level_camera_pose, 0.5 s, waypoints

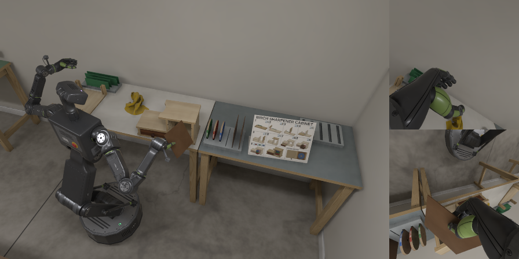R -126 1295 1138, 64 36 68, -62 76 19, 0, tips 17 40 124, 21 54 125, 3 49 124, -12 45 119, -27 48 109. L -863 1068 1702, 94 26 22, 23 2 -97, 60, tips 15 -10 124, 21 -85 126, 4 -84 126, -13 -85 122, -28 -87 109. Base. Camera 1528, 1 71 70, 100 -1 0
R469824534564536568438576519000t500500500i500500500m500500500r500500500l500500500 L284767676594526522523502403060t500500500i500500500m500500500r500500500l500500500 B500500500

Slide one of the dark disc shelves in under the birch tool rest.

R468822538557535575457590490000t491531483i499487494m502489493r501496498 Lm500499500
